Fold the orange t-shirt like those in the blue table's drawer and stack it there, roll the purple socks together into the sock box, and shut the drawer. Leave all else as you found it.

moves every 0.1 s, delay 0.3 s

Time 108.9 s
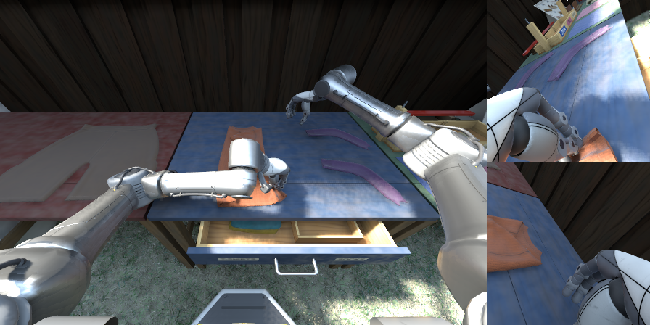C545 R561597418497600505443494582049t513518634i525583635m506584635r489584631e615563317 L530618339506600504415507448000t519445633i528441637m505457630r489449631e421597321 E500545

Lt504466479
Lt504466479
Lt504466479m500500499
Lt504466479
Lt504466479
Lt504466479
Lt504466479
Lt504466479
Lt504466479
Lt504466479
Lt504466479
Lt504466479
Lt504466479
Lt504466479
Lt504466479
Lt504466479
Lt504466479
L499497498t504466479
L499492497t504466479
L499489496t504466479
L499488496t504466479
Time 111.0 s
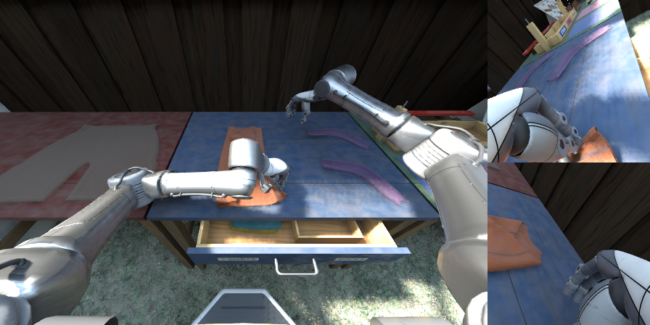C545 R561597418497600505443494582049t513518634i525583635m506584635r489584631e615563317 L530618339506600504415507448000t520444633i527440637m505458629r489449631e421597321 E500545

L500488496t504466479
L499488496t504466479
L499491497t498510501i498505498m501487506r500496500
Lt498511501i498504499
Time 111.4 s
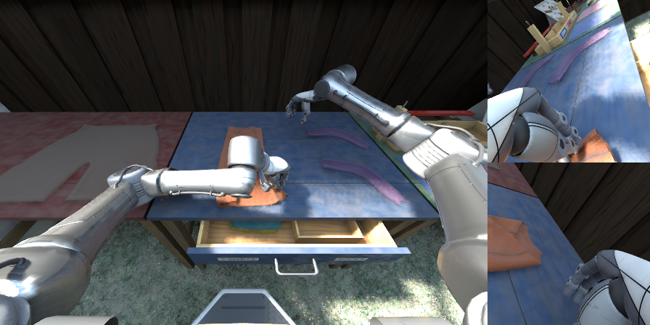C545 R561597418497600505443494582049t513518634i525583635m506584635r489584631e615563317 L530615338506600504415507448000t520444633i527440637m505458629r489449631e421595322 E500545

Li499504499
Lt501496497i498508498m500496502
hold
Lt500500499i499502499m500492503r500496501
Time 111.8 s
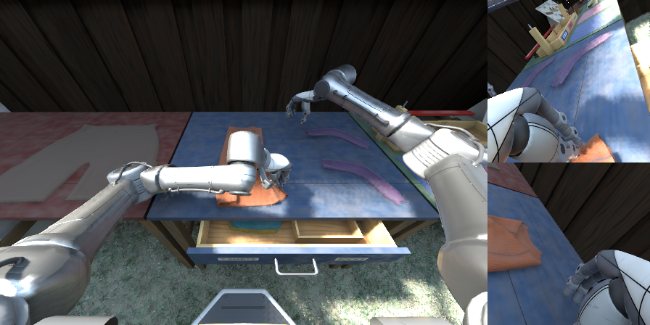C545 R561597418497600505443494582049t513518634i525583635m506584635r489584631e615563317 L530612337506600504415507448000t518450633i526441637m506452632r489446631e422593323 E500545

L499499498500502501500t497515501i502488502m501482504r500490500
L499499497t495527501i501478500m501468505r500478500
L500499497500502501500t495528501i501475501m500477502r500482500
L500499497499503500500t497518500i500482499m500485500r500489500
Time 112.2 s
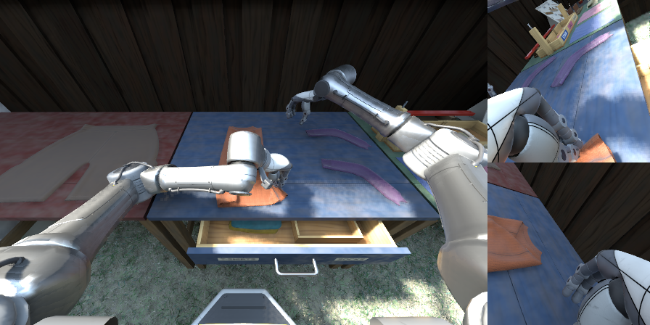C545 R561597418497600505443494582049t513518634i525583635m506584635r489584631e615563317 L530612337506600504415507448000t519451632i526443637m506452632r489445631e422593323 E500545

L499499498499503500500i499492498r500493500
L499499498500502501500t500501500
L499499497500502501500i499500499
L499499497500503501500
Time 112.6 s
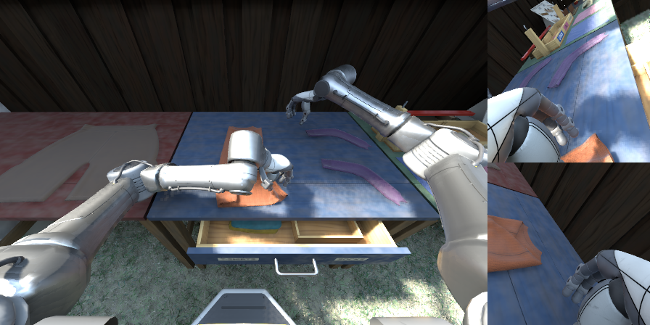C545 R561597418497600505443494582049t513518634i525583635m506584635r489584631e615563317 L530612336505600503413506451042t514479633i527420638m506422636r489424632e422592324 E500545

L499499498i499501500
L499499498499502501500t500499501
L499499497499502501500
L499499497500503500500i500501499
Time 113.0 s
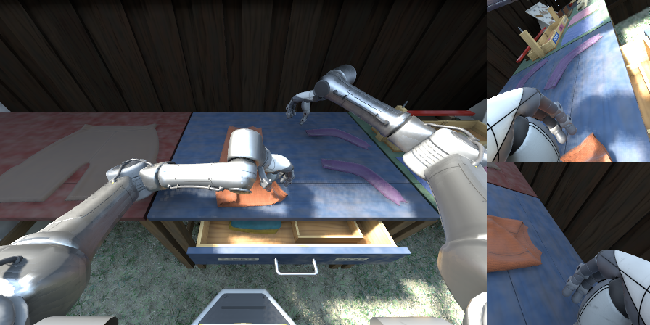C545 R561597418497600505443494582049t513518634i525583635m506584635r489584631e615563317 L530612335504600502411504454045t514480633i526418636m506420636r489419632e422591324 E500545

L499499497500503500500
L499504497
L500509497
L500514497
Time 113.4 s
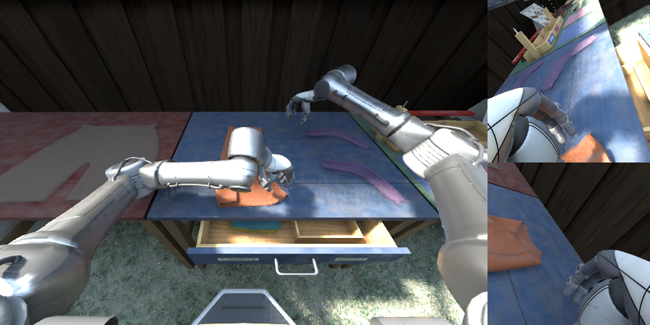C545 R561597418497600505443494582049t513518634i525583635m506584635r489584631e615563317 L530612335503600501410503456044t514480634i525419636m506420636r489419632e422590325 E500545

L499514497
L499512497
L499510498
L499509499
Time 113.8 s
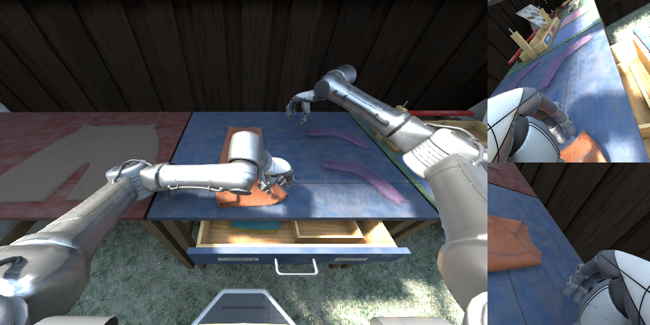C545 R561597418497600505443494582049t513518634i525583635m506584635r489584631e615563317 L530614334502600501409503458043t514479634i525420635m506420636r489419632e422592324 E500545

L499508499
L499505499
hold
hold
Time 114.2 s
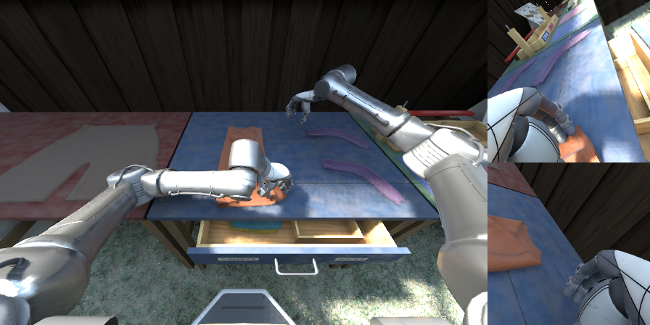C545 R561597418497600505443494582049t513518634i525583635m506584635r489584631e615563317 L530619333502600501409503458043t514479634i525420635m506420636r489419632e421596322 E500545

Lt500498500i500502501m500501500r500501500
L498502499t501493499i499503500m500503499r500505500
Lt502481496i499509498m500506498r500506500
L497502498t503469491i498516496m500510497r500505500
L497502498t504464487i499520495m500511497r500503500
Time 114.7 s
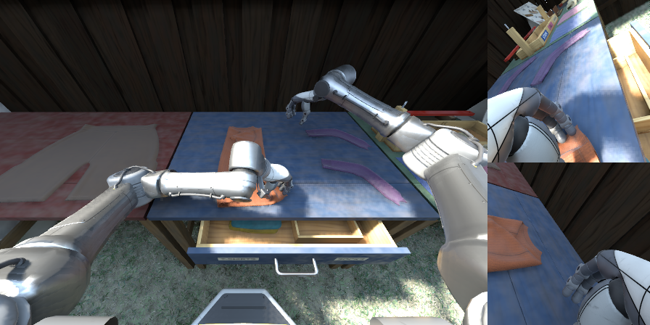C545 R561597418497600505443494582049t513518634i525583635m506584635r489584631e615563317 L530621333502600501409503458043t514479634i525420635m506420636r489419632e421596322 E500545

Lt502474489i499517496m500510498r500504500
L498500498t500488496i499510497m500507499r500506500
L497500498t499494498i499509498m500505500r500507500
Lt498497500i499507498m500504500r500506500
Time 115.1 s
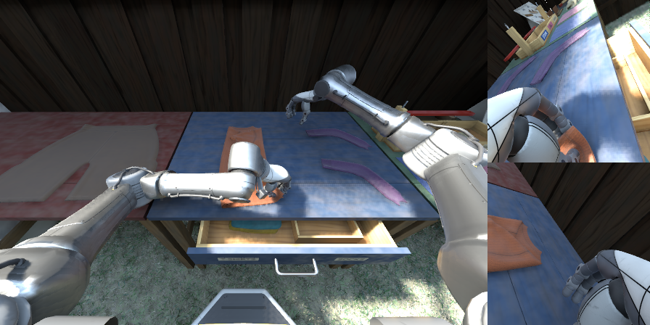C545 R561597418497600504443494582049t513518634i525583635m506584635r489584631e615563317 L529621333502600501409503458003t519452627i524435632m506430633r489426632e420597321 E500545

L497500499t498500501i500506499m500503500r500505500
L497501498t498502502i500505499m500502500
L497501498t498500501m500503500r500503500
L497501498t499499500
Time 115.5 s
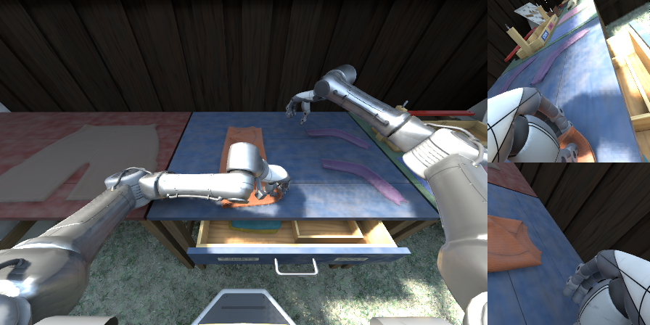C545 R561597418497600505443494582049t513518634i525583635m506584635r489584631e615563317 L529621333503600501409503458000t519450628i524434633m506434633r489433632e420597321 E500545

Lt499495499i499506499m500503500
L497501498t500488495i499510497m500505498r500501500
L497501498t501483493i499513496m500506498
L497501498t502478489i498516494m499509497r500502500
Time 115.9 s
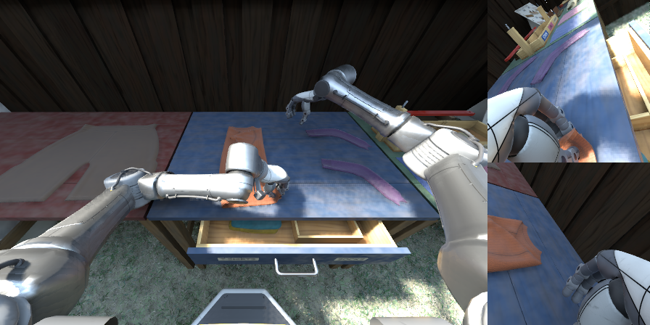C545 R561597418497600505443494582049t513518634i525583635m506584635r489584631e615563317 L528621333503600501409503458001t518453630i524436633m507436634r489437632e419597321 E500545

L497501498t502476487i498518493
L497501498t503473485i497520492m499511496r500502500
L497501498t503473485r500502500
L497501498t503473485i497521492m500511496r500502500
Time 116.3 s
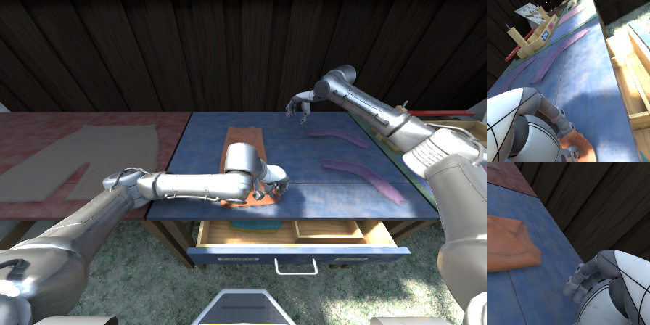C545 R561597418497600505443494582049t513518634i525583635m506584635r489584631e615563317 L528621332503600501409503458000t518452630i525436634m507437634r489438632e418597321 E500545

Lt503472485i497521491
Lt503471484i496522491m500511495r500502499
Lt503471484m500511495r500502499
Lt503471484i499523490
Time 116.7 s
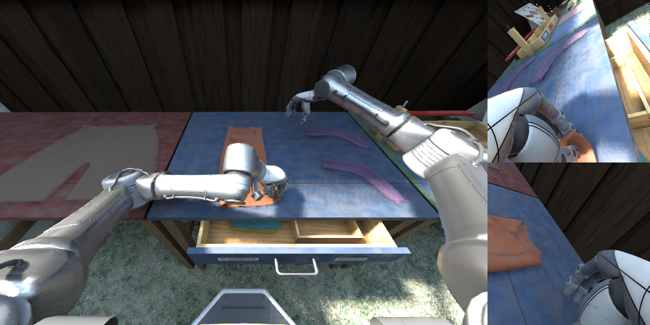C545 R561597418497600505443494582049t513518634i525583635m506584635r489584631e615563317 L527621332503600501409503458000t519452630i525437635m506438634r489440632e418597320 E500545

Lt503471484
Lt503471484
L499502499t503471484r500501500
Lt503471484m500510495
Lt503471484
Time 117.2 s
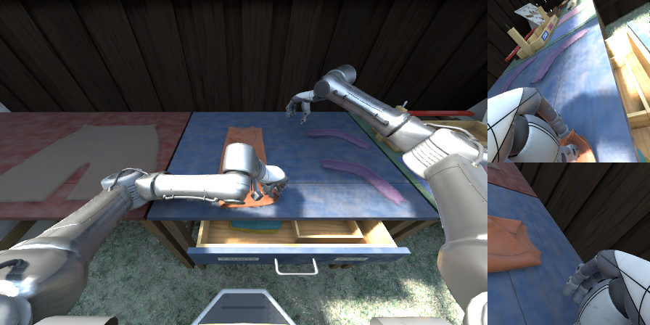C545 R561597418497600505443494582049t513518634i525583635m506584635r489584631e615563317 L527621332503600501409503458000t519451631i518436635m506441634r489442631e418597320 E500545

Lt503471484
Lt503471483
Lt503471483i503525489
Lt503471483
L499501499500501500500t503471483
L498496497501504497500t503471483
L496492496502507494500t503471483
L496488496503508492500t503471483
L496487495503508492500t503471483
L496488495503508492500t503471483
L495489496502508491500t503471483
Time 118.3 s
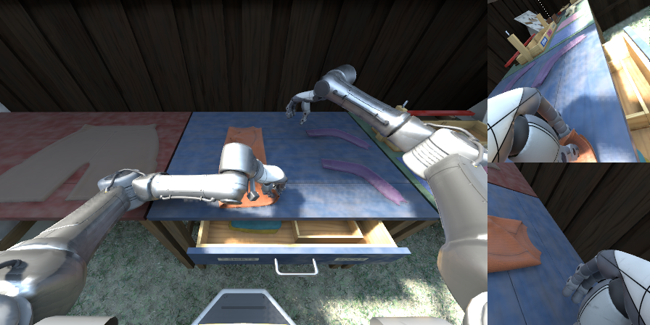C545 R561597418497600504443494582049t513518634i525583635m506584635r489584631e614563317 L526619331507600503407508463000t519450631i520436635m505440634r489443631e415597319 E500545

L493493497502509489500t503471483e476500488
L490497497502510488500t503471483
L489500498502510487500t503471483
R499499499 L489501498501510487500t503472483
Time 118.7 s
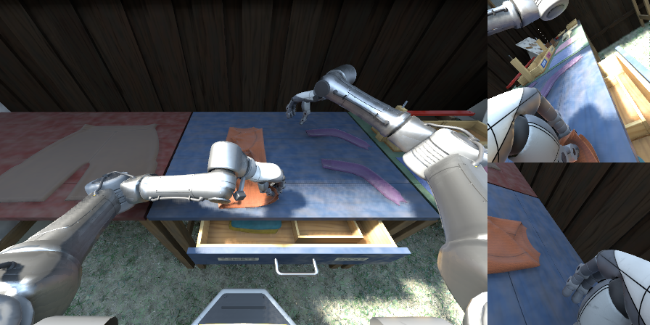C545 R561597418497600505443494582049t513518634i525583635m506584635r489584631e615563317 L525615330519598505405520475000t519450631i520435635m505440634r489443631e408597317 E500545

L489500498501511487500t503472483
L490499498501509488500t503472484
L494499499501505493500t503472484
Lt503472484
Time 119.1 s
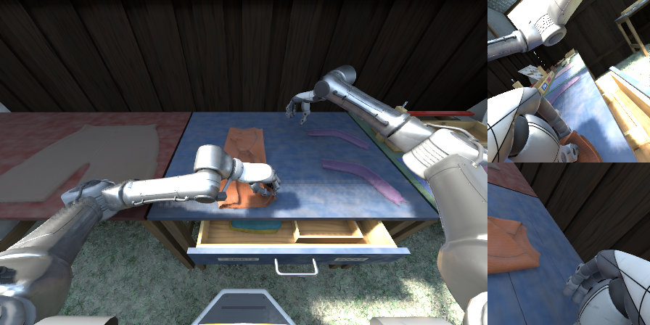C545 R561597418497600505443494582049t513518634i525583635m506584635r489584631e615563317 L523614329535594504407535487000t519450631i520435635m505440634r489443631e397598310 E500545

Lt503472484
Lt503472484
Lt503472484
Lt503472484
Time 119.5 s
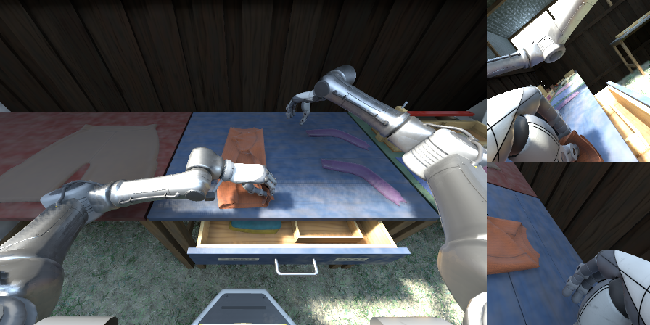C545 R561597418497600505443494582049t513518634i525583635m506584635r489584631e615563317 L520614329547588502412547498000t519450631i520435635m505440634r489443631e391595307 E500545

Lt503472484
Lt503472484
Lt503472484
Lt503472484
L498501499500501497500t503472484
L496503499500501493500t503472484
L495504499500502491500t503472484
L495504499500503491500t503472484
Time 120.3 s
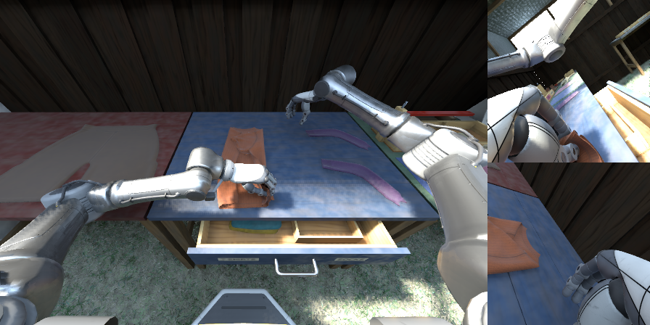C545 R561597418497600505443494582049t513518634i525583635m506584635r489584631e615563317 L520614329547588501412547497000t519450631i520435635m505440634r489443631e391595308 E500545

L495505499500502493500t503472484
L495506499t503472484
L495506499500500499500t503472484
L495505499t503472484
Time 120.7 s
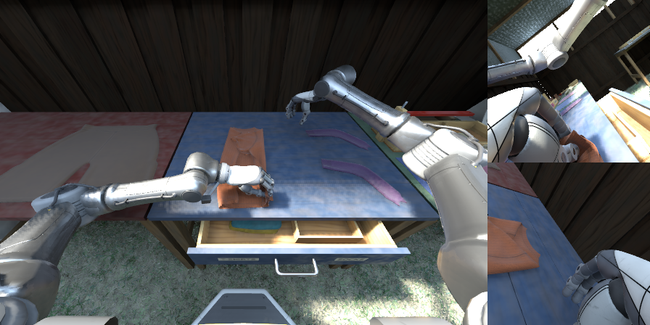C545 R561597418497600505443494582049t513518634i525583635m506584635r489584631e615563317 L519615329556583500417556500000t519450631i520435635m505440634r489443631e387595305 E500545

L496504499t502476487i502523490m500509496
L497501499t500490496i503516495m500504498r500497500
L498499499t498509502i503503499m501496500r500492500
L498498499t497517504i499495500m501492501r500490500
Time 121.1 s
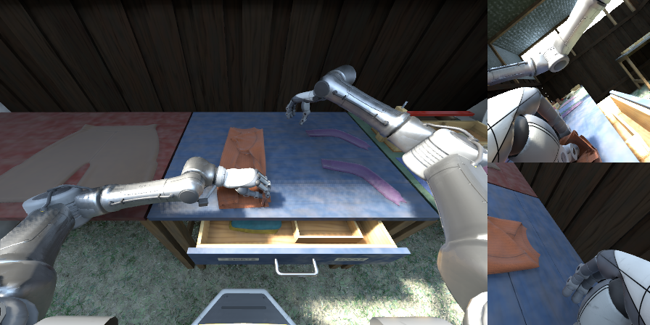C545 R561597418497600505443494582049t513518634i525583635m506584635r489584631e615563317 L517618329559581499419559500000t519450631i520435635m505440634r489443631e385594303 E500545

L497499499t497519503i499494499m501491500r500491500
L497499498t498511502i500495500m501496500r500497500
L495499498m500499500r500498500
L492499499t499505500i500497500m500497500r500496500
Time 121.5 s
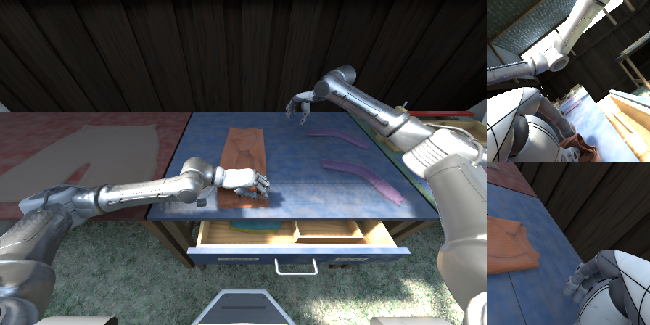C545 R561597418497600505443494582049t513518634i525583635m506584635r489584631e615563317 L516618329559581499419559500004t517457632i525437635m506437635r489436631e384594303 E500545

L489498499t499506500
L488498499t499507500
L489498498
L489498499t499505501i500498501m500499501r500498500
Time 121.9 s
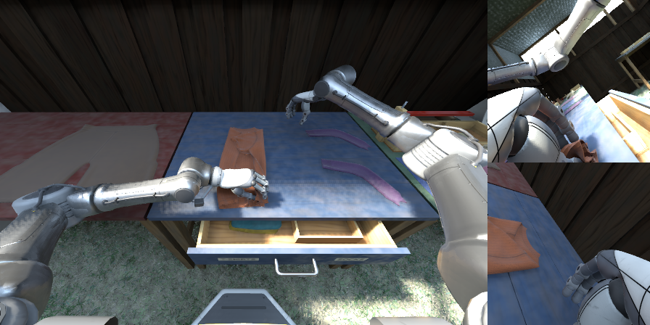C545 R561597418497600505443494582049t513518634i525583635m506584635r489584631e615563317 L514618329559581500419559500019t516467634i525432635m506431635r489431631e382592302 E500545

L488494501500499501500t499508501i500495501m500495501r500495500
L487488504500496504500t498511500i500493500m500493500r500493500
L487484506500494506500t498510500
L487483507500494507500t500502500
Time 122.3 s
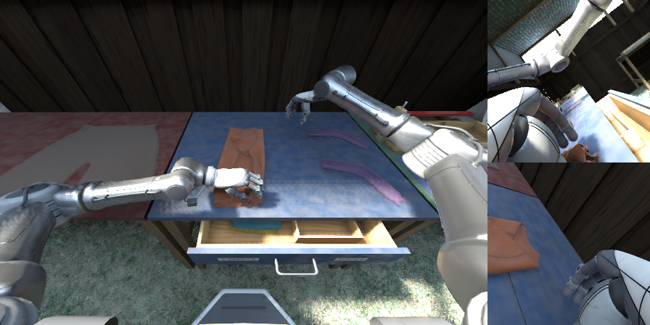C545 R561597418497600505443494582049t513518634i525583635m506584635r489584631e615563317 L509618329559581499419559500027t515472634i525429635m506428635r489428631e378588300 E500545

L486483507499494507500t501497500
L486483507499494507500t501495500
L486483507500494506500
L487484507500494506500
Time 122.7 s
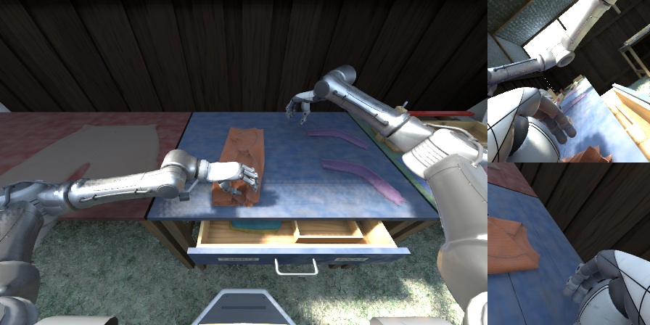C545 R561597418497600505443494582049t513518634i525583635m506584635r489584631e615563317 L503612332552585503415553495044t513482634i525422635m507421635r489421631e374584299 E500545

L490488504500496505500
L495493501500498503500
L499498500
hold
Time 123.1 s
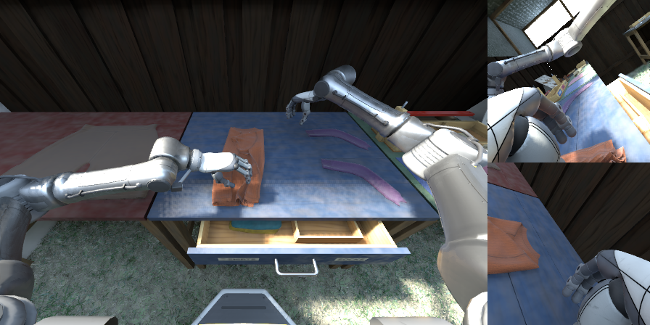C545 R561597418497600504443494582049t513518634i525583635m506584635r489584631e615563317 L497606335544590506411544486040t514477634i525422635m507421635r489421631e371578298 E500545

hold
hold
hold
L501499498
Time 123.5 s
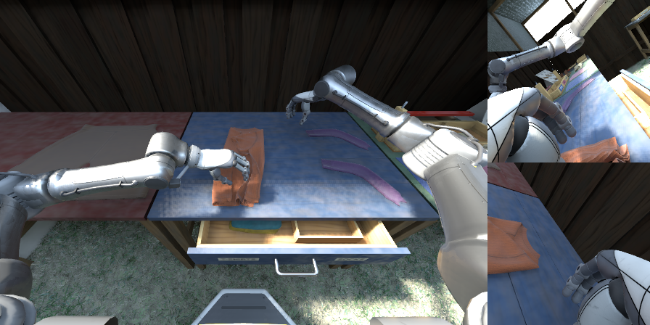C545 R561597418497600505443494582049t513518634i525583635m506584635r489584631e615563317 L496605336541591507411542485040t514477634i525422635m507421635r489421631e371577298 E500545

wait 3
L501500499500500501500
L507498499499502506500
L514496499499504512500
L518495499499505516500
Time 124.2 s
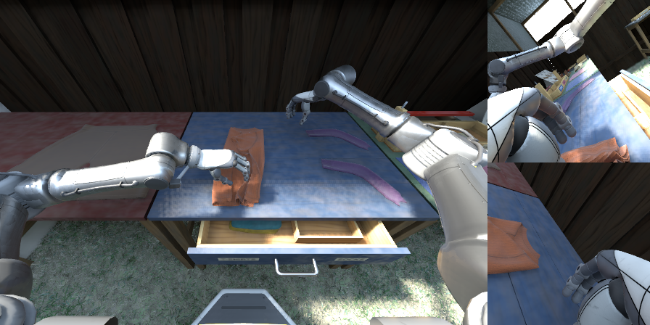C545 R561597418497600505443494582049t513518634i525583635m506584635r489584631e615563317 L496605336541591507411542485039t514477634i525422635m507421635r489421631e371577299 E500545

L518496499499505516500
L517495499499505516500
L517495499499504516500
L517496499499504516500
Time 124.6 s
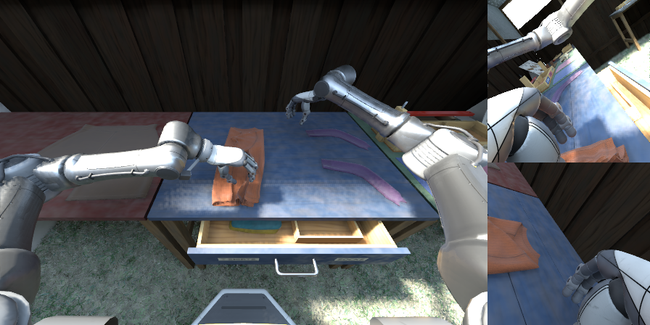C545 R561597418497600504443494582049t513518634i525583635m506584635r489584631e615563317 L501604336526597504404526489040t514477634i525422635m507421635r489421631e378572308 E500545

L517496499499505516500
L517496499499505516500
L517497498499505516500
L514504498500504516500
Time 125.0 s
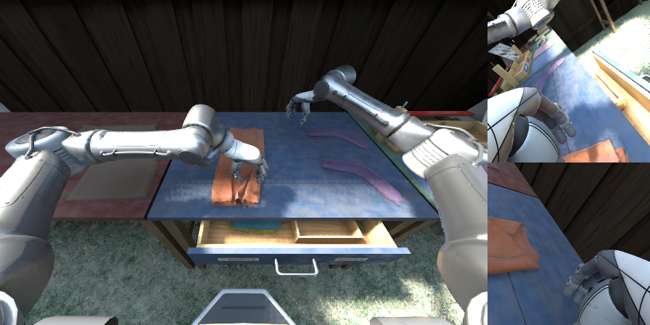C545 R561597418497600505443494582049t513518634i525583635m506584635r489584631e615563317 L506603336506600501400506494040t514477634i525422635m507421635r489421631e392563321 E500545

L511511498501503516500
L509515499501502516500
L509515499501502516500
L509516499501502515500
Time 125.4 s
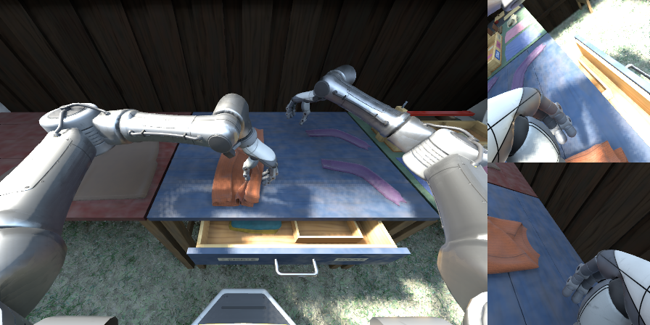C545 R561597418497600505443494582049t513518634i525583635m506584635r489584631e615563317 L512604335480598500402480502040t514477634i525422635m507421635r489421631e408553330 E500545

L508515499501502514500
L504513499501502509500
L500511498
L498510499500500500500
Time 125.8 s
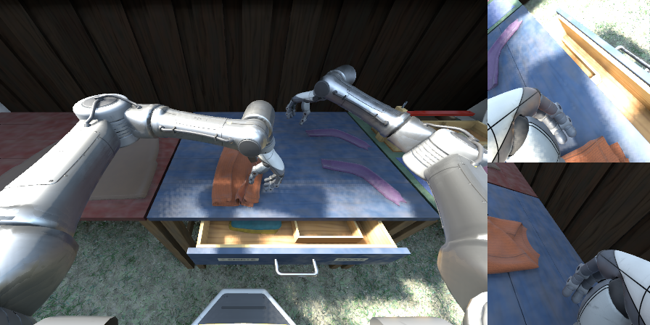C545 R561597418497600505443494582049t513518634i525583635m506584635r489584631e615563317 L515610335461592502408461504040t514477634i525422635m507421635r489421631e424550335 E500545

L497510499
L497510499
L497510499
L496506499
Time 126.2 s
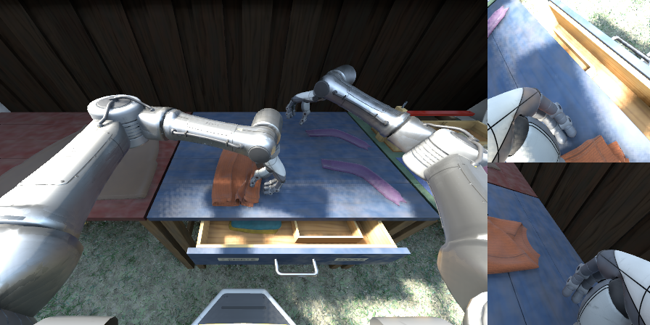C545 R561597418497600505443494582049t513518634i525583635m506584635r489584631e615563317 L516615335453588502412453505040t514477634i525422635m507421635r489421631e430551336 E500545

L493501499
L491500499
L491500499
L492500499i501498501
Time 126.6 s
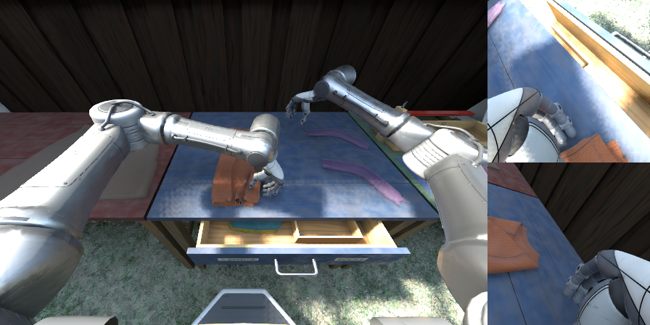C545 R561597418497600505443494582049t513518634i525583635m506584635r489584631e614563317 L515619335453588503412453505039t514477634i524422635m506422635r489421631e429553335 E500545

L492500499
L491500499
L491500499e494497499
Li500498501
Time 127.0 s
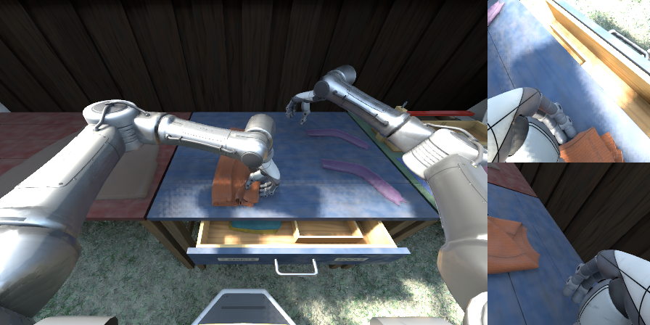C545 R561597418497600505443494582049t513518634i525583635m506584635r489584631e614563317 L512619336454588503412453505039t514477634i525422635m506421635r489421631e426553335 E500545

L497501499
hold
L498501499i500497500
Lt500498500i500501500m500501500r500501500
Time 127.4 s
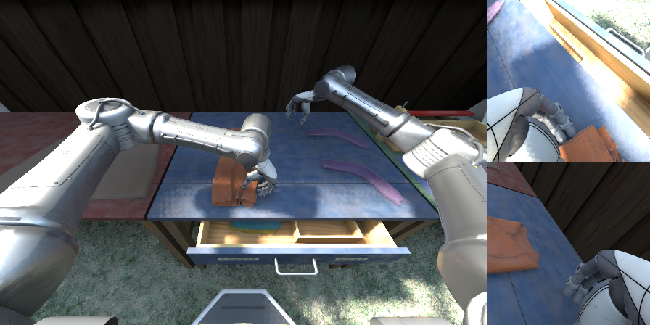C545 R561597418497600505443494582049t513518634i525583635m506584635r489584631e614563317 L509618336454589503412454505039t514477634i525422636m507421635r489421631e424552335 E500545

L498501499t500497500i500503500r500505500
L500501499t501490498i499507499m500502499r500507500
L501501499t502480495i499512497m500506499r500506500
L501500498t503469489i498518494m500510497r500504500
L501500498t503466486i498520493m500512497r500503500
Lt502476489i499515495m500510497r500504500
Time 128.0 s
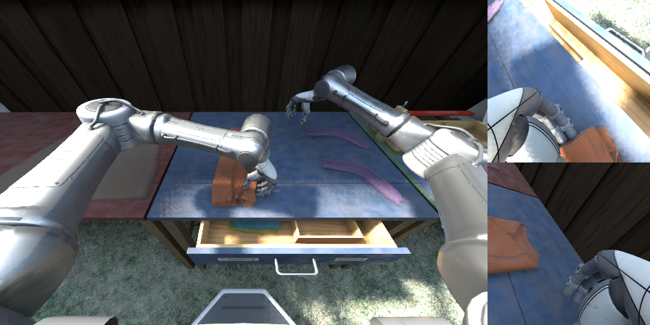C545 R561597418497600504443494582049t513518634i525583635m506584635r489584631e615563317 L510619336453588502412453505030t515471633i524427635m506423635r489426631e424552335 E500545

L501500499t501483492r500505500
L501500499t500484493i499514496m500504500r500505500
L501500499t500486494i498513496r500505500
L501500499t500487495i498513496m500503500r500504500
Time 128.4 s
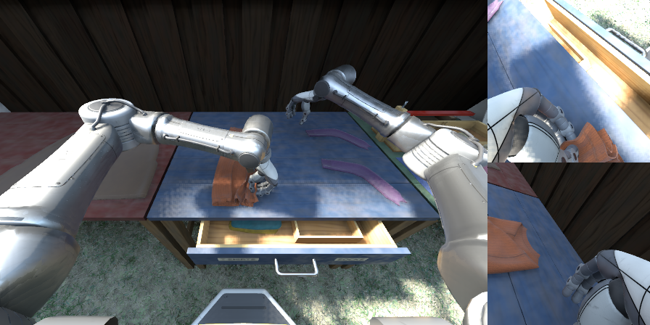C545 R561597418497600505443494582049t513518634i525583635m506584635r489584631e615563317 L510619335453588502412453505000t519452628i524437633m507435632r489431631e425552335 E500545

L501500499t500487495m500504500r500504500
L501499499t501484493i499515495m500504499r500503500
L501499499t501483493i498516495m499505499r500503500
L501500499t502479490i498518493m499506498
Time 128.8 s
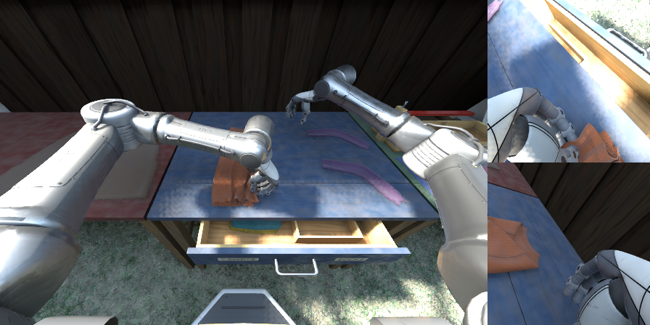C545 R561597418497600505443494582049t513518634i525583635m506584635r489584631e615563317 L511619335453588502412453505000t519452629i524437634m507437632r489436631e425553335 E500545

L501500499t502475487i497520491m499508497r500502500
L501500499t503473486i497522491m500508497r500503500
L501500499t503472485i496523490m500508497
L501500499t503472485m500508497
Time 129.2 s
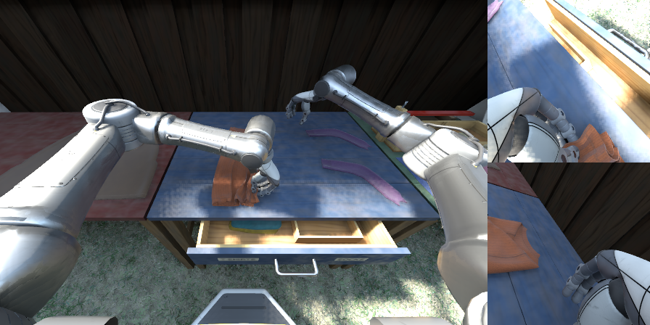C545 R561597418497600505443494582049t513518634i525583635m506584635r489584631e615563317 L512620335453588502412453505000t518452630i525438635m506439633r489440631e426553335 E500545

Lt503471484i495524489m500509496r500502500
Lt503471484i496525489
Lt503471483m500509496r500502500
Lt503470483m500510496
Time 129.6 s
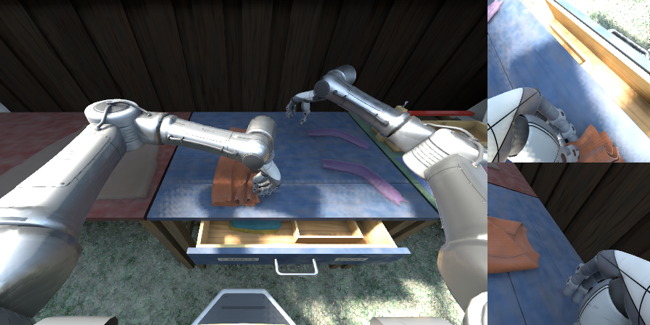C545 R561597418497600505443494582049t513518634i525583635m506584635r489584631e615563317 L512620335453588502412453505000t518452631i525438635m506440633r489442631e427553335 E500545

Lt503470483i494524489
Lt503470483r500501500
Lt504469483i494525489
Lt504469483i495526488r500501500
Lt504469483m499510496r500501500
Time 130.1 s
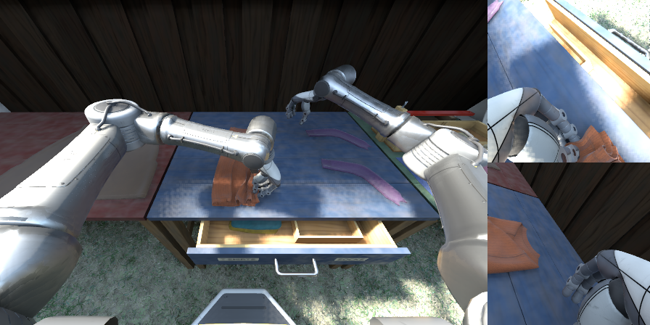C545 R561597418497600505443494582049t513518634i525583635m506584635r489584631e615563317 L513620335453588502412453505000t518452631i526439636m506440634r489444631e427553335 E500545

L498500499t504468482m499511495r500502500
Lt504468482
Lt504468482i494527488
L499499499t504468482
Lt504468481i494527487
Lt504467481i494527487m500511495r500501500
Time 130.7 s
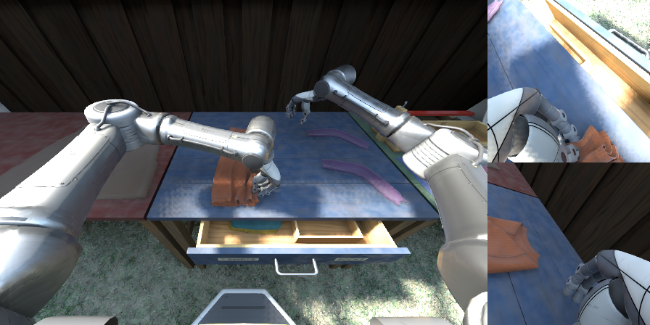C545 R561597418497600505443494582049t513518634i525583635m506584635r489584631e615563317 L512620335453588502412453505000t518452632i526439636m505441634r489446632e427553335 E500545

L501496499500500498500t504467481
L504491499500500496500t504467481
L506488499500499494500t504466481
L506486498500499494500t504466481
L506486498500499494500t504466481
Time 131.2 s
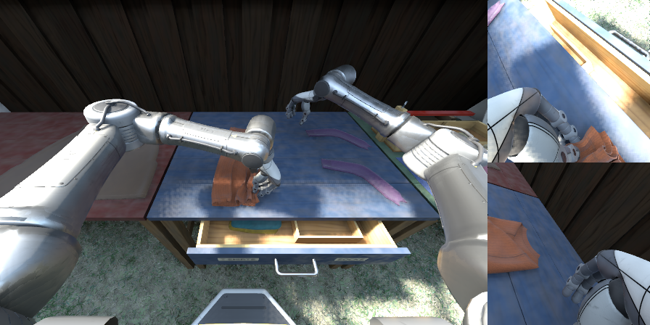C545 R561597418497600505443494582049t513518634i525583635m506584635r489584631e614563317 L513619335454589502411454505000t518452632i526439637m505442635r489446632e427553335 E500545

L507486498500499493500t504466481
L509487498500499493500t504466480r500501500
L511488498499499493500t504466480
L513489499500499493500t504466480i493528487m501511494
